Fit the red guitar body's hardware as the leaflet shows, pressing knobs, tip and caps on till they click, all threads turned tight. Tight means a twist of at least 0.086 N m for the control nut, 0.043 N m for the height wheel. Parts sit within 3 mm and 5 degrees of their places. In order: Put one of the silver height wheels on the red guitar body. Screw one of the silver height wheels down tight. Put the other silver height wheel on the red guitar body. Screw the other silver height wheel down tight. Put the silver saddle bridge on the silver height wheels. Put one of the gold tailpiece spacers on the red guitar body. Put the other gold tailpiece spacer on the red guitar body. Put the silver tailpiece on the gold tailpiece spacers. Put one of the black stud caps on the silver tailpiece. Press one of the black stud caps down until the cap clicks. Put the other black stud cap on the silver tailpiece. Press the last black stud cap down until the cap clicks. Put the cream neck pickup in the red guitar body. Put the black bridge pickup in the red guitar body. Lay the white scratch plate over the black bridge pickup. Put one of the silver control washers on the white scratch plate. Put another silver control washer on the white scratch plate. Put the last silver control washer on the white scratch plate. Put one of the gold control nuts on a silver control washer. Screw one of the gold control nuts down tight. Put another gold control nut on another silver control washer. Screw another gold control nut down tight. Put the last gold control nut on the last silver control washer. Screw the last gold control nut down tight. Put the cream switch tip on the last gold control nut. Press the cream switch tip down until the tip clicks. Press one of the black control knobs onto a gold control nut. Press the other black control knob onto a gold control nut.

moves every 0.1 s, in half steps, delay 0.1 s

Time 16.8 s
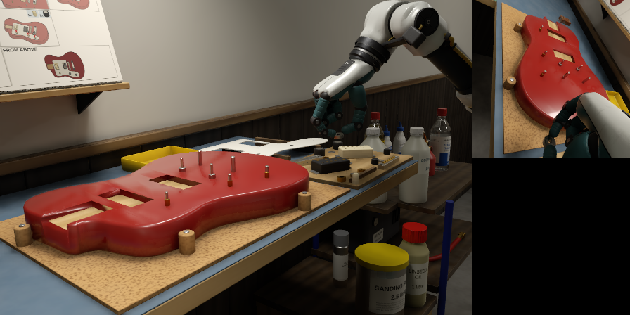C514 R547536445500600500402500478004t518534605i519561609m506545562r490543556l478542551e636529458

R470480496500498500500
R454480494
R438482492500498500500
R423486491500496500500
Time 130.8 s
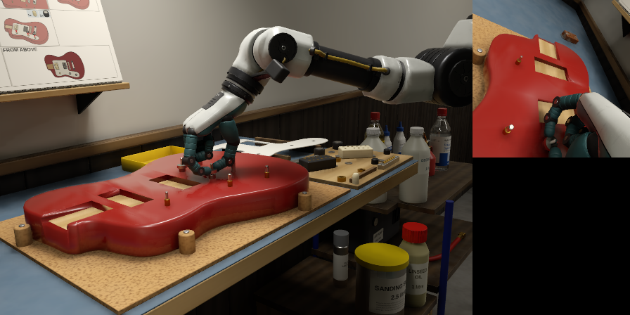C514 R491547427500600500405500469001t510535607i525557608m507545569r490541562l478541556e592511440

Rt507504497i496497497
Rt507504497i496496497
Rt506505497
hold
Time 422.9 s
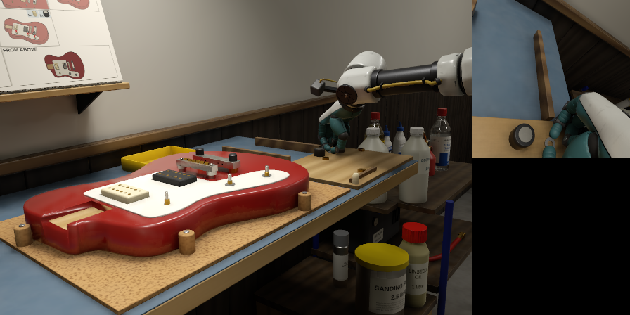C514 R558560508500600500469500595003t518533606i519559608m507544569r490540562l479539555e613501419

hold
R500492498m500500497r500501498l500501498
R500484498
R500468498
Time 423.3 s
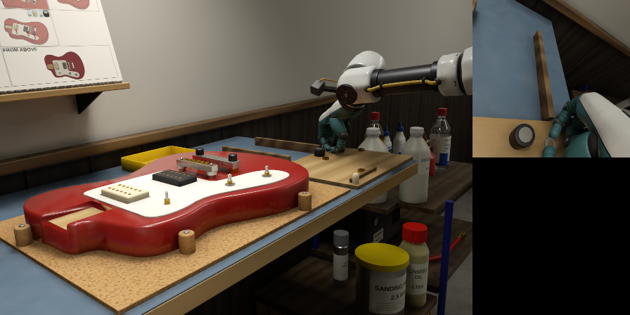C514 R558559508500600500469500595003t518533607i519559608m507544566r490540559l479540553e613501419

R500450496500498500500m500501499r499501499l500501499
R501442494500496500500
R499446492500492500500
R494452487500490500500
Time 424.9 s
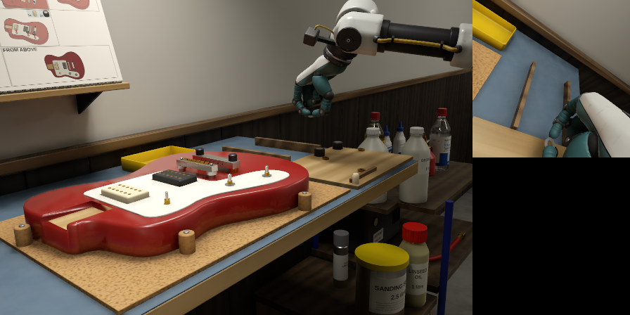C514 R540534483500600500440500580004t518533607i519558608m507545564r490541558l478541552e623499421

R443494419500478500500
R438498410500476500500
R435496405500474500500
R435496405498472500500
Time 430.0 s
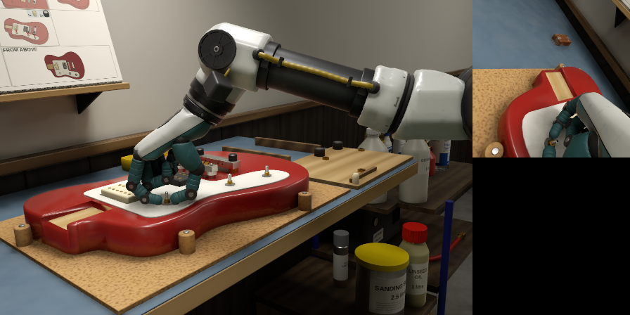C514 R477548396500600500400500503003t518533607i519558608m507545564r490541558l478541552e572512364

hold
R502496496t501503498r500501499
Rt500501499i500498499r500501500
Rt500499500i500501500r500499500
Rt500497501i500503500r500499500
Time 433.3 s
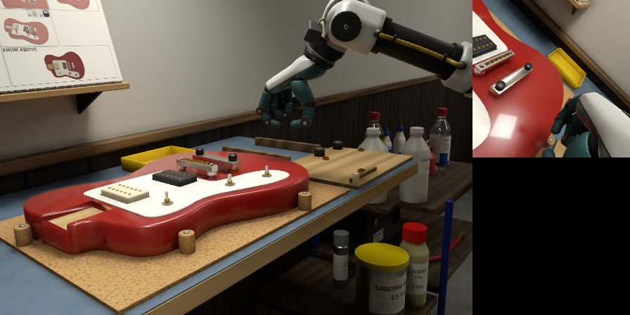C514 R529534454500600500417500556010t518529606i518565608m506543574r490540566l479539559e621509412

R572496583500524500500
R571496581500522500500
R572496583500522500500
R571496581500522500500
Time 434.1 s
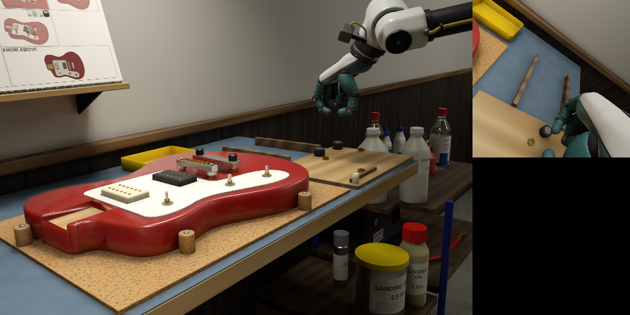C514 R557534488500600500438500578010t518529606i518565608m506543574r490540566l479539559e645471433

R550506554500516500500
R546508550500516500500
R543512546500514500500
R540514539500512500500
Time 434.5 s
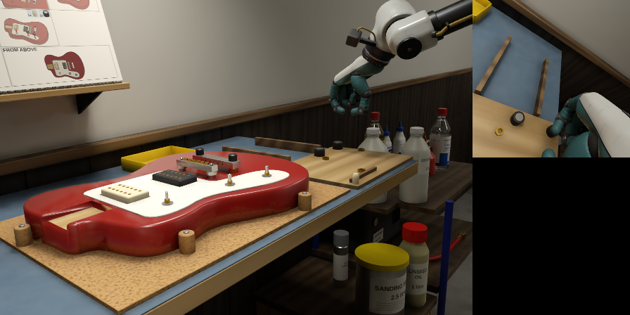C514 R567536499500600500447500585010t518529606i518565608m506543574r490540566l479539559e646465434

R536518535502512500500
R531520530502510500500
R527524525500510498500
R522528521500510498500
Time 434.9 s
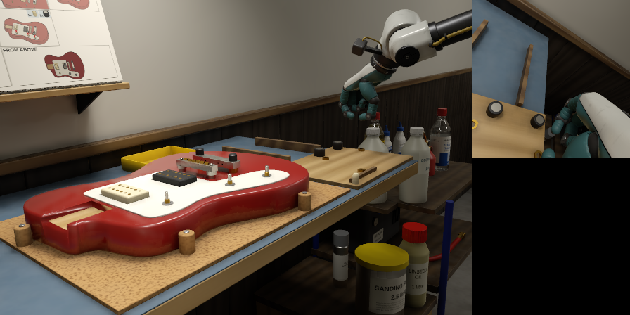C514 R573541506500600500453500588010t518529606i518565608m506543574r490540566l479539559e645474432

R518532516500510500500
R513534512502508500500
R509536507502508500500
R506532503502508500500
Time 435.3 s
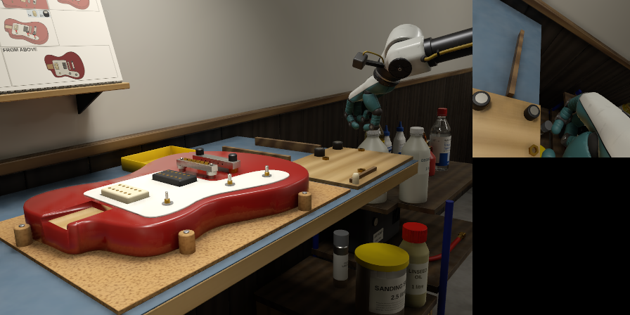C514 R576549510500600500459500591010t518529606i518565608m506543574r490540566l479539559e641485428

R502524500500506500500
R500512498500504498500
hold
hold
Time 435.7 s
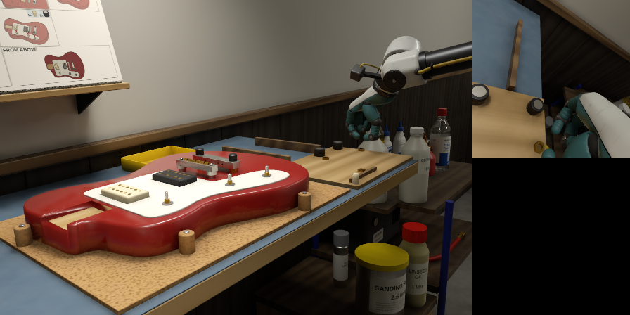C514 R577553510500600500462500592010t518529606i518565608m506543574r490540566l479539559e639489426

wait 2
R500498496500498500500
R499500496500494500500
R499502496502490500500
R499502496502488500500
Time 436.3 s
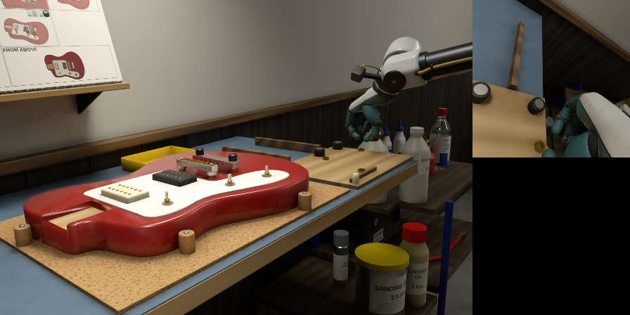C514 R576554510500600500459500591010t518529606i518565608m506543574r490540566l479539559e639489426

R499504494500488500500
R499504496
R500506496
R500506496
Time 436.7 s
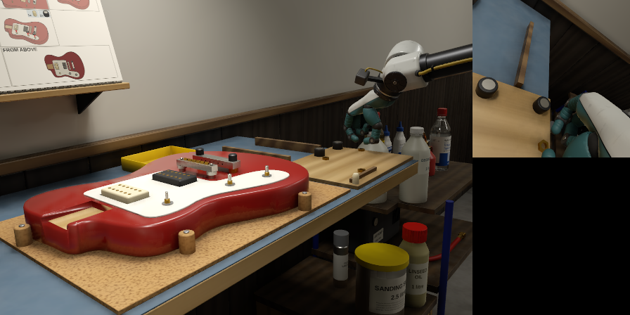C514 R576556509500600500453500588010t518529606i518565608m506543574r490540566l479539559e638490426

R500506496
R500506498
R500506498
R500506496
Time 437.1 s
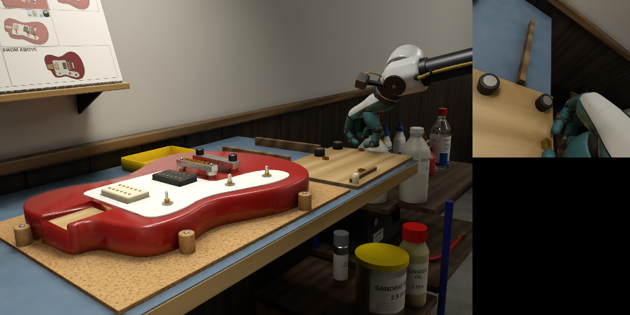C514 R576558510500600500453500588010t518529606i518565608m506543574r490540566l479539559e637492425

R500506496
hold
hold
hold
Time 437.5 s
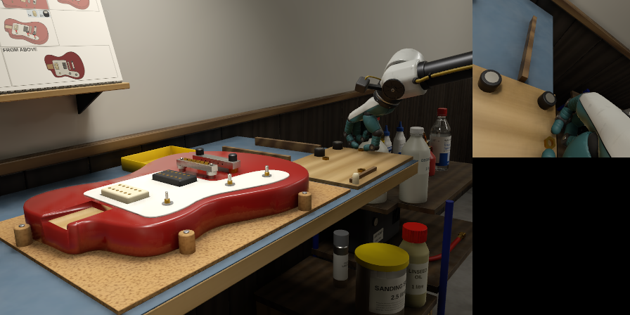C514 R576559509500600500453500589010t518529606i518565608m506543574r490540566l479539559e636493425

hold
hold
R499494496
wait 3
Rt500505500i500495500
hold
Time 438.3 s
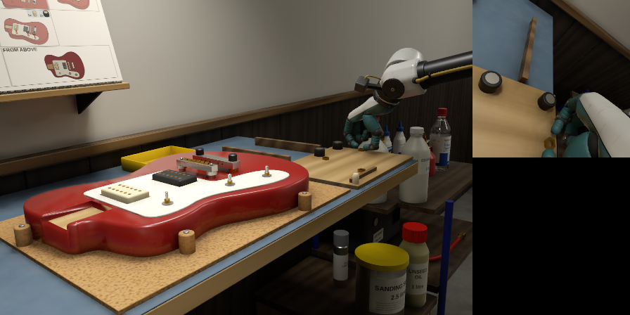C514 R576559509500600500453500589009t518530606i518564608m506543574r490540566l479539559e636493425

Ri501495500
Ri501495500
Rt500501500i501495500
Ri500497500
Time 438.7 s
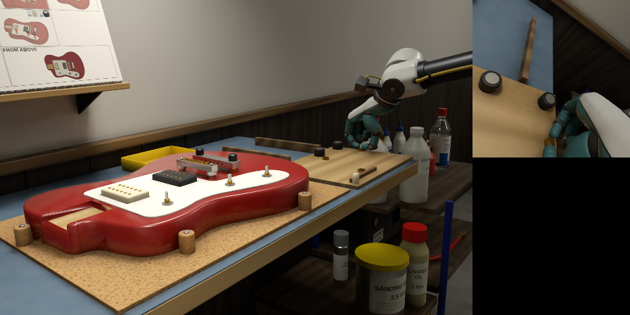C514 R576559509500600500453500589002t518534606i519559609m506543574r490540566l479539559e636493425

Rt500500499i500498498
Rt500503498i500496497m500500497r500500497l500501498
Rt501506497i501494496
Rm500500497r500500497l501500497
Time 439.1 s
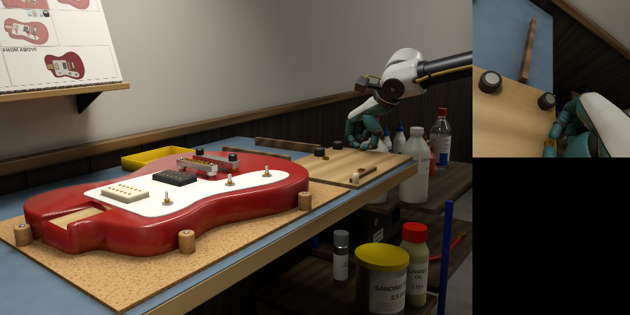C514 R576559509500600500453500589003t518533606i518558608m506543572r490540564l479539557e636493425

Rt501508497i502493497m500500497r500500497l501500498
Ri501493497m500500497l501500498
Rt501507496m500500497r500500497l500500498
Rm500500497l500500498
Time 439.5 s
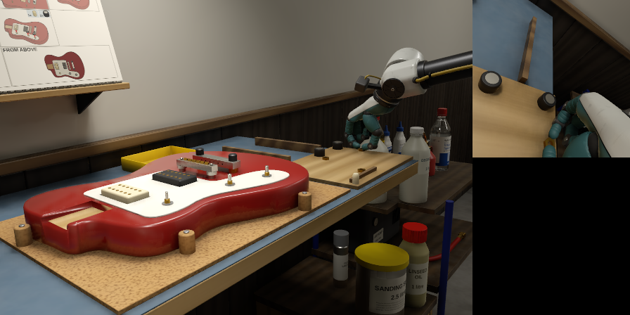C514 R576559509500600500453500589002t518533607i518558608m506543568r490540561l479539555e636492425

Rm500500497r500501497l500500498
hold
R500490498m500501497r500501498l500501498
R499482496
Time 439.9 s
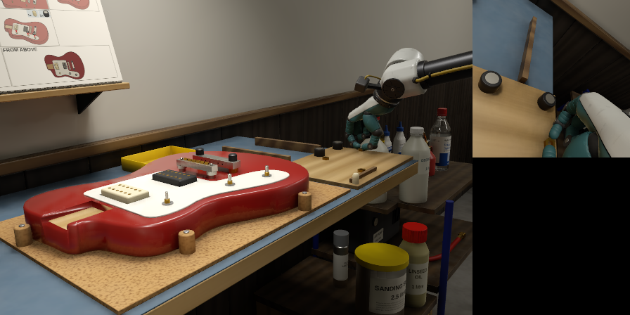C514 R576558509500600500453500589002t518533606i518558608m506544565r490541558l479540553e637492425

R500466498
R500454496m500501499r499501499l500501499
R500446496
R497450492
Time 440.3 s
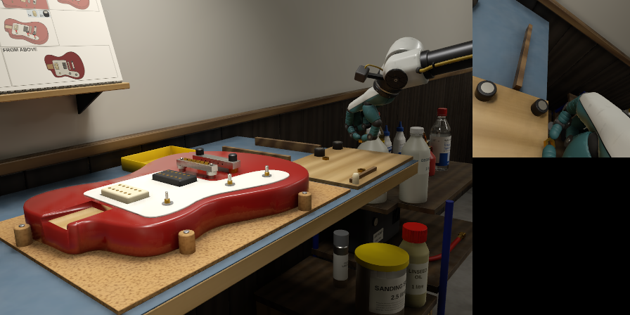C514 R576551509500600500454500589003t518534606i518558608m506545563r490542557l478541551e641486428

R494454487500502500500r500501499l500501500
R490458483
R489460478500502500500
R485462474
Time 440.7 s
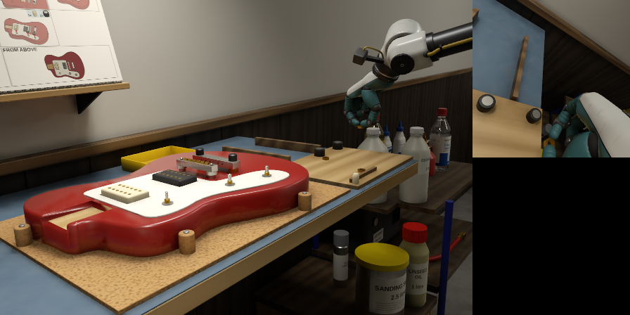C514 R574543507500600500455500589003t518534606i518558608m506545563r490542556l478542551e645477431

R482464470500502500500
R478466465
R473470458500502500500
R470474452498502500500
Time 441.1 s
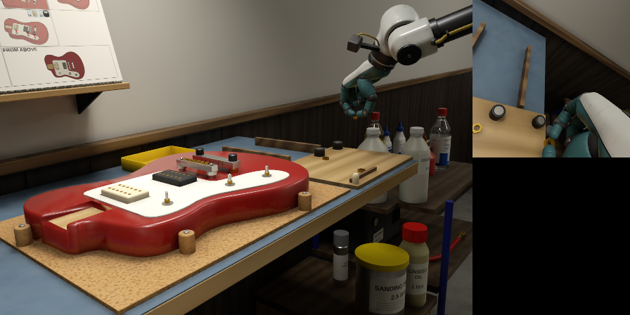C514 R569537500500600501456499590003t518534606i518558608m506545563r490543556l478542551e646466434

R468478450498502500500
R466480447500502500500
R463484441500504500500
R461486437500504500500
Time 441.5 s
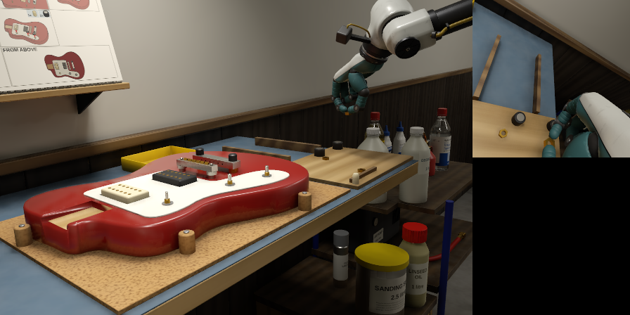C514 R562533490500600500458500591003t518534606i518558608m506545563r490543556l478542551e646470433

R454490432
R450494429500502500500t499507497i502492496r500501500
R443496421500504500500
R438498412500504500500
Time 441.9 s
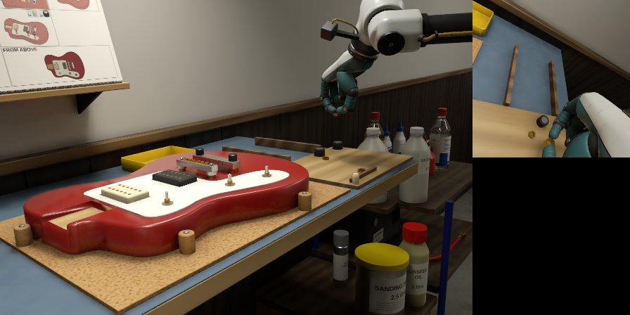C514 R553532478500600500459500591003t518534606i519558609m506545563r490543556l478542551e641486427

R435498407500504500500
R435498407500504498500
R433498407500506498500
R433500407
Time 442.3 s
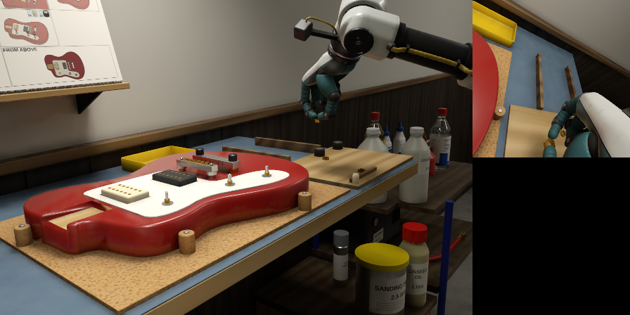C514 R538532458500600500463500593003t517533607i519558609m506545563r490543556l478542551e617513406

R435502405500504500500
R437502408500504500500
R440504412500504500500
R443506419500504500500
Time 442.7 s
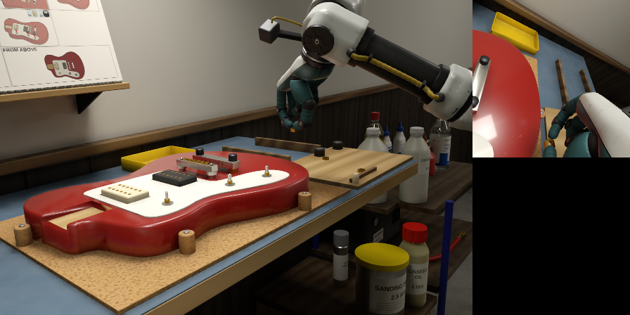C514 R525533439500600500466500594003t517533607i519558609m506545563r490543556l478542551e597521384

R452510430500504500500
R461510443500504500500
R473514456
R482516470
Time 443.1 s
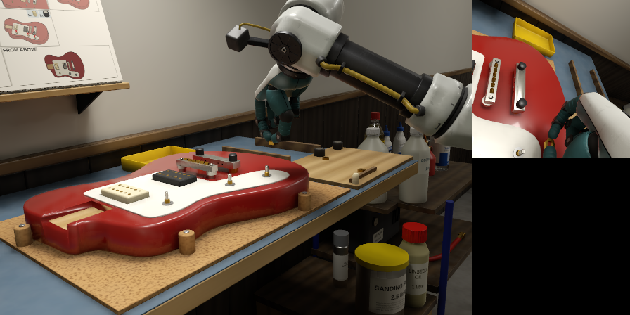C514 R516536427500600500468500595003t517533607i519558609m506545563r490543556l478542551e588521371

R490518481
R495516489t502507496
R499510496
hold
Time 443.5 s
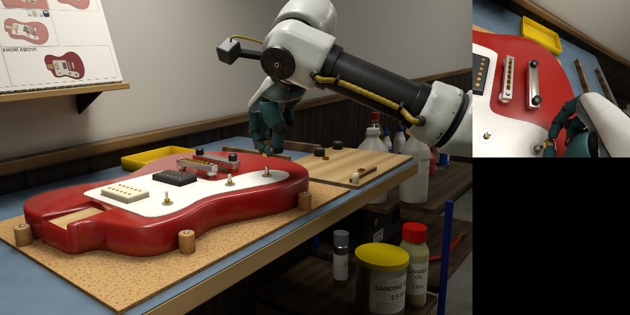C514 R514539425500600500468500595003t518533607i519558609m506545563r490543556l478542551e588522368

hold
R502496498500502500500
hold
hold
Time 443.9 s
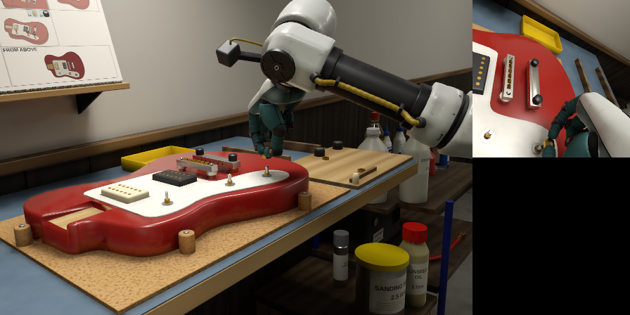C514 R514540425500600500469500595003t518533607i519558609m506545563r490543556l478542551e588522368

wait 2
R500498496
R500500496
R500504498
R500504498
R500506498
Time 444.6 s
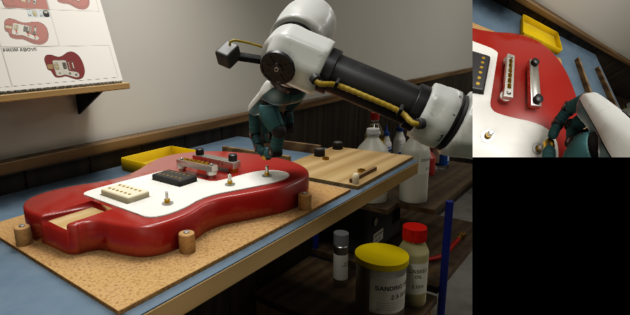C514 R514541425500600500469500595003t518533607i519558609m506545563r490543556l478542551e588522368

R500506498
R502508498
R502508496
R502508496
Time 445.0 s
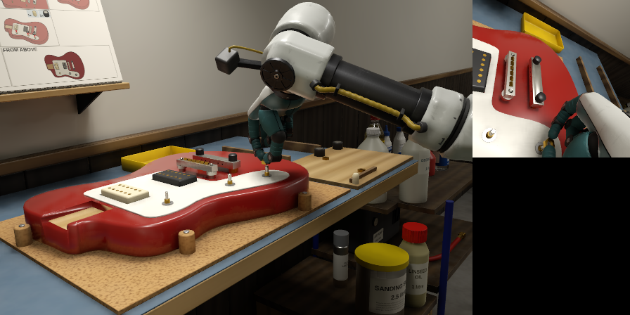C514 R514543425500600500469500595003t518533607i519558609m506545563r490543556l478542551e589522368

R500508498
R500508498
R502508498
R502508498
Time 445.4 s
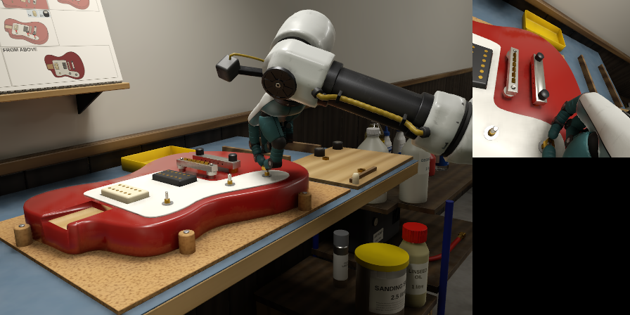C514 R514545425500600500469500595003t518533607i519558609m506545563r490543556l478542551e590522367

R500508498
R500504498
R500496498
hold
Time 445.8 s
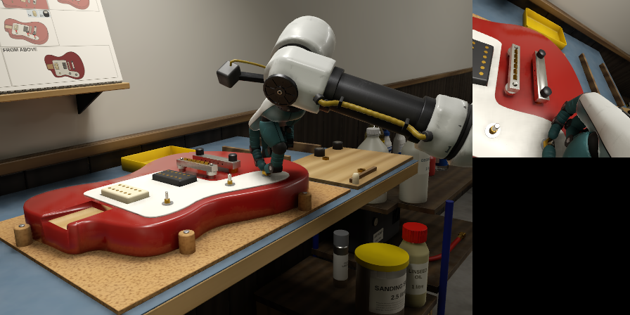C514 R514546425500600500469500595003t518533607i519558608m506545563r490543556l478542551e590523367

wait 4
Rt500506497i500495497
Rt500502499i500498499
Rt500499500i500501500
Rt500496500i500503500
Rt500494500i500506500
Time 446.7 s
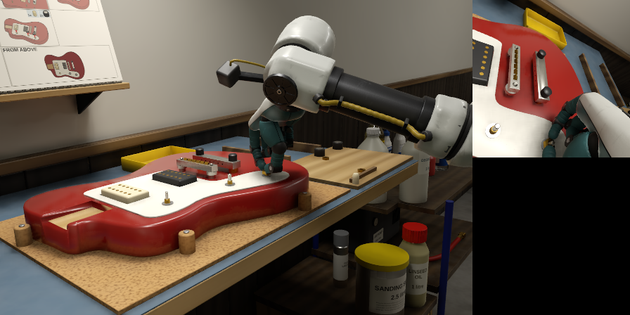C514 R514546425500600500469500595005t518532607i519559608m506545563r490543556l478542551e590523367

Rt500497500i499507500m500499505r500498503l501498502
Ri499504500m500498507r500499503l500499503
Rm500498507r500498506l501498505
Rm500500506r500499504l500499503
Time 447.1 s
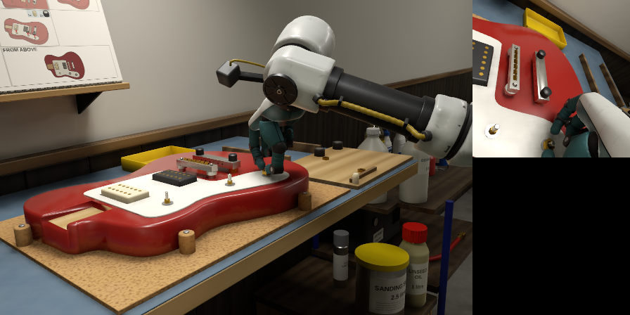C514 R514546425500600500469500595010t518529607i518565608m506543569r490542560l478540554e590523367

R502502496m500500505r500500502
R502506496r500500502l500500502
hold
Ri500500499r500500502
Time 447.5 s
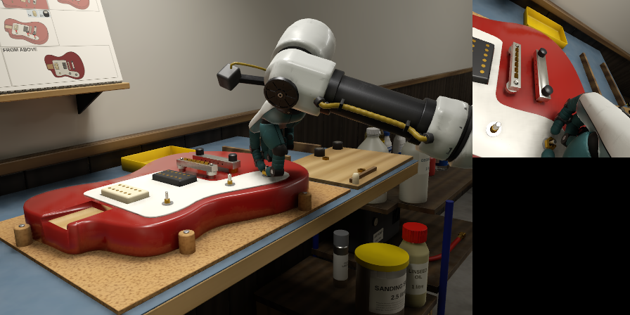C514 R514547425500600500469500595010t518529607i518565608m506543574r490541563l478540557e591523367

Rr500500502l501500502
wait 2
Rt500505500i500495501r500499501
hold
Ri500495500
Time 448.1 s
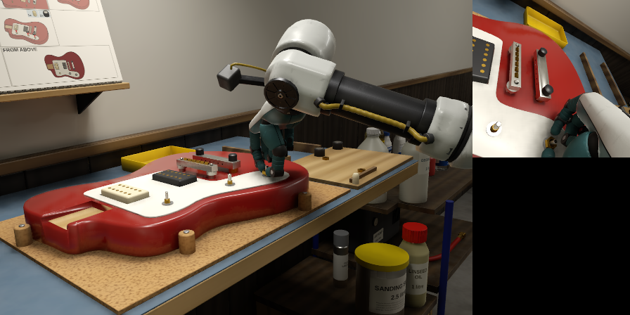C514 R514547425500600500469500595005t518532607i518561609m506543574r490540566l479539559e591523367

Rt499500500i501494500
Rt500497499i501494499
Rt500499499i500499499
Rt500502498i500497497m500500499r500500498l500500499
Rt500504498i500496497m500500497r500500497l500500497
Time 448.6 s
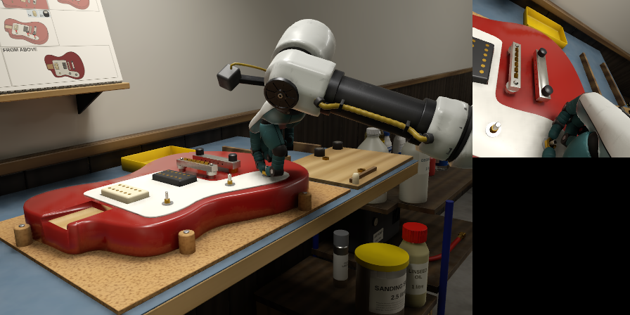C514 R514547425500600500469500595004t518531606i518558608m506543574r490540566l479540559e591523367

Ri501496498r500500497
Rt500504499i501495498m500500497r500500497l501500497
Rm500500497r500500497
Ri501494497m500500497r500500497l501501498
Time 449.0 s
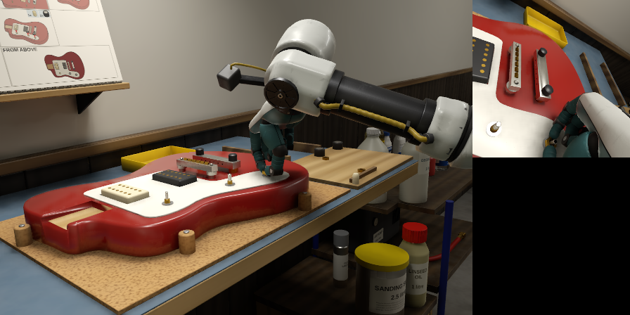C514 R514547425500600500469500595003t518533606i518558608m506543570r490540562l479540556e591523367

Rm500500497r500500497l500500498
hold
Rm500500497r500501497l500500498
hold
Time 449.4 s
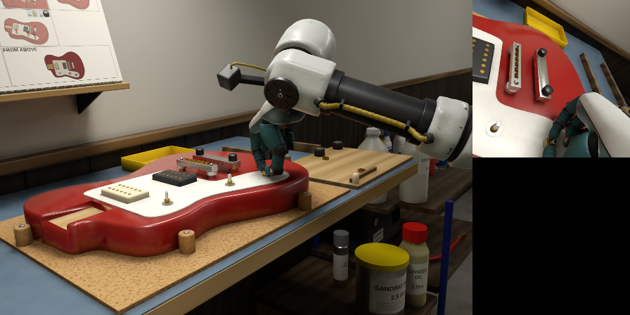C514 R514547425500600500469500595002t518533606i518558608m506543566r490540559l479540553e591523367

Rm500500497l500501498
hold
Rm500501498r499501499l500501499
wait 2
Rm500501500r500502499l500501500
hold
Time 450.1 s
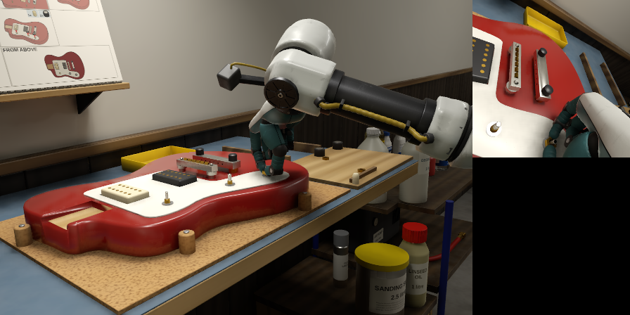C514 R514547425500600500469500595003t518533606i518558608m506545563r490543556l478542551e591523367

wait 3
R500500498
hold
hold
Ri500498499m500500501r500500501l500500501
Rt500498500i500504500m500500502r500499502
Rt499498500i501505500m500500503r500499502l500499502
Rt496498500i504503500r500499502l501499502
Rt492500500i508499500m500500502r500500502
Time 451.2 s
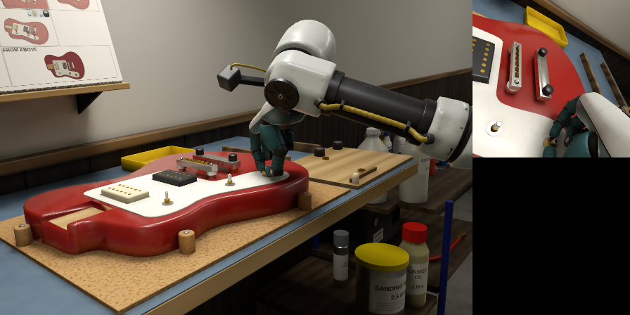C514 R514548425500600500469500595007t517532606i519562608m506545565r490542558l478542553e591523367

Rt490502500i509497500m500500502r500500502l501500502
Rt493503500i506496500
Rt499504499i501495499m500500502r500500501
Rt504507499i497493498
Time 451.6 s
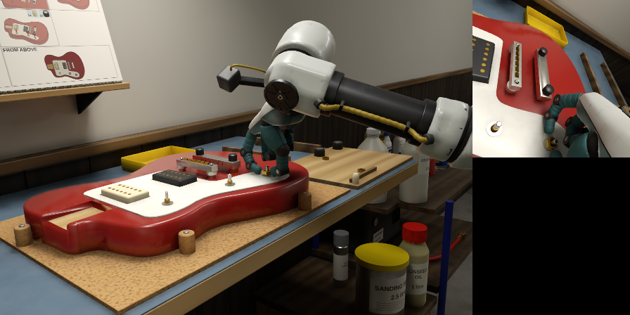C514 R514548425500600500469500595003t507534606i528559608m506545568r490542560l478541555e591523367

Rt505508499i495492498r500500501l500500501
Rt505506499
Rt506504498i497496498
hold
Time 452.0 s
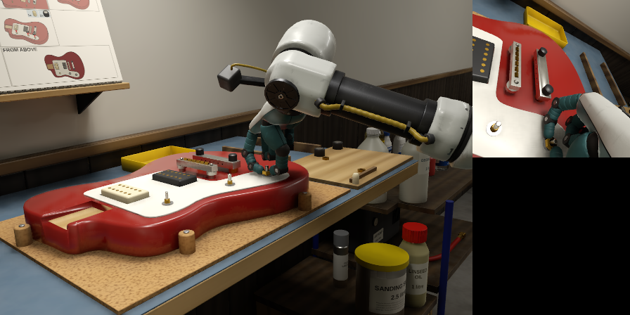C514 R514547425500600500469500595000t509537606i526555608m506545569r490542561l478541555e591523367

Rt506504498i496497497m500500501
Rt506504498
Rt507504498i496497498
Rt507505497
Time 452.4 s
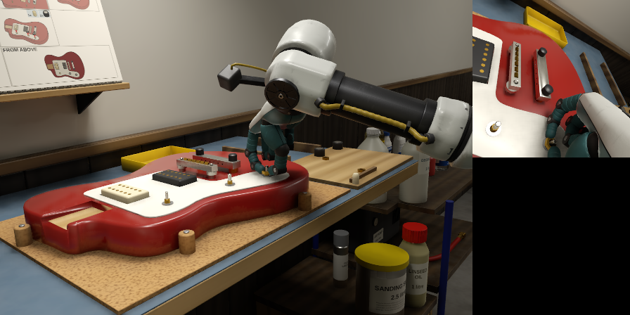C514 R514547425500600500469500595001t512535606i523556608m506545569r490542561l478541556e591523367

Rt506505497i498495497
R500498498t505505497i499495497
Rt502499500i498501500
Rt502498500i499504500
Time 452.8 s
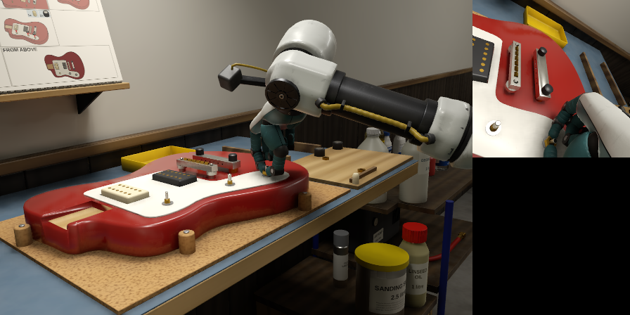C514 R515548425500600500469500595002t517534606i519558608m506545570r490542561l478541556e591523367

Rt501497500i499505500
Rt498498500i502503500
Rt493500500i506500500
Rt490501500i510497500
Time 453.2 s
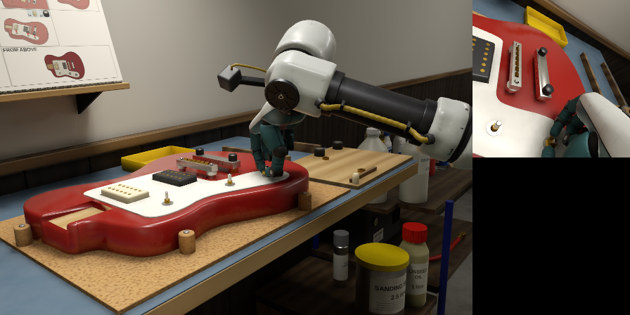C514 R514548425500600500469500595008t517531606i519563609m506545570r490542561l478541556e591523367

Rt490502500i508496500r500500501
Rt495503500i504495499
Rt501506499i498494498
Rt505508498i495492497
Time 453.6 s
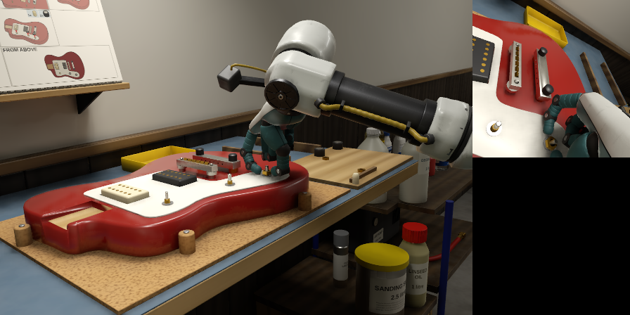C514 R514548425500600500469500595004t507533606i528559608m506545570r490542562l478541556e591523367

Rt506506499
hold
Rt505504498i497496498
Rt506504498i497496498
